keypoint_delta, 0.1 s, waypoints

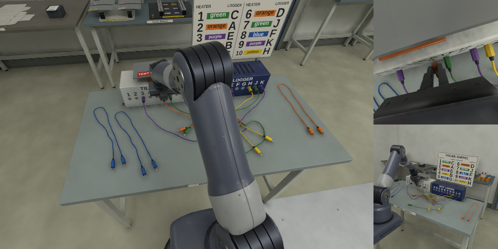R -100 583 647, -6 92 40, 99 0 15, 14. Base. Head -9 50. Camera 648, 1 77 64, 100 -1 0

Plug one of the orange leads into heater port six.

R498499508514500503488500499 B500500500 E500498
